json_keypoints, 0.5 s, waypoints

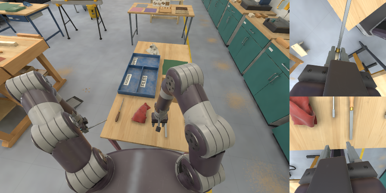R 341 -89 943, 1 0 -100, -1 -100 0, 54. L 317 405 913, 0 0 -100, -86 -51 0, 19. Base. Head 0 52. Camera 17 1 1667, 61 0 -79, 0 -100 0
{"right": {"points": [340.1, -88.6, 1063.2, 341.0, -52.0, 943.1, 340.5, -126.0, 943.3]}, "left": {"points": [316.6, 405.5, 1033.0, 300.0, 395.5, 913.0, 333.5, 415.5, 913.0]}, "base": [0.0, 0.0, 0.000], "head": [0.000, 0.909]}

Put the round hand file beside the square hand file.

{"right": {"points": [404.1, 77.8, 1024.6, 421.4, 111.3, 905.4, 415.3, 41.9, 905.4]}, "left": {"points": [316.9, 405.9, 1032.9, 308.4, 400.7, 912.9, 325.6, 411.0, 912.9]}, "base": [-0.1, -0.2, 0.000]}
